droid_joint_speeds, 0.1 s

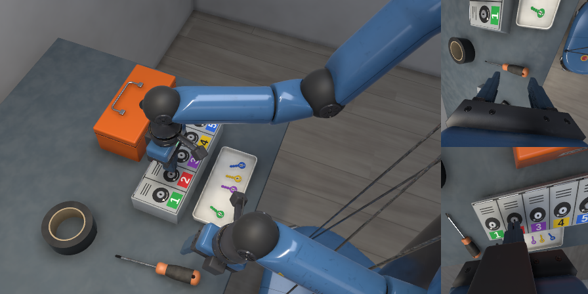R joints -23 23 74 0 -97 31, 535 -20 107, 0 0 -100, -13 -99 0, 1. L joints -7 -20 124 0 -79 92, 398 175 133, 42 -6 -90, -90 7 -43, 60. Torso joints 783. Camera 303 460 992, 13 -53 -84, -96 -27 3

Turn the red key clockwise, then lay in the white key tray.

[0.00, 0.00, 0.00, 0.00, 0.00, 0.00, 1.00, 0.00, 0.00, 0.00, 0.00, 0.00, 0.00, 0.36, 0.000]
